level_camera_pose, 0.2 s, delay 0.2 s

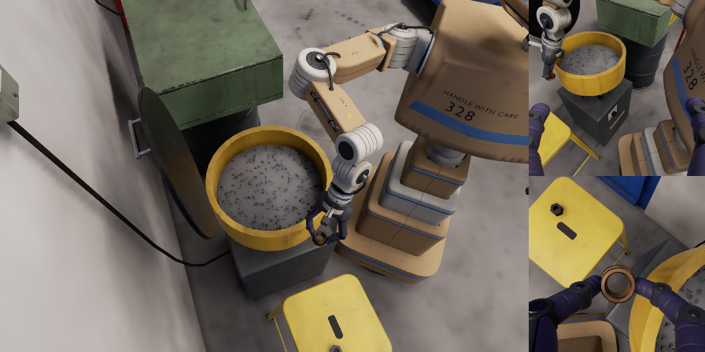R 113 864 298, -22 91 -35, -85 0 53, 26, tips 0 -20 146, 0 22 146. L 528 589 349, -72 51 47, 52 -4 85, 126, tips 0 75 146, 0 -74 147. Camera 1797, -4 87 49, 100 5 0
R528716324478591465415500553026t500500500i500500500 L632647337428551547552496585126t500500500i500500500

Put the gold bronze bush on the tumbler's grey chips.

R510715342473591468424500565011t500516494i500476491 L632647337428552546552496585126
